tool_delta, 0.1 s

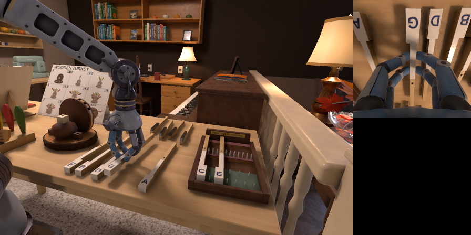R -146 303 541, -1 100 0, -95 -1 30, 7, tips 18 -9 147, 18 14 147, -18 13 146, -18 -11 146. Camera 344, 1 31 95, 100 -3 0

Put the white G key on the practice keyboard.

R497486456500500500493t500512495i500482492m500484493r500516493
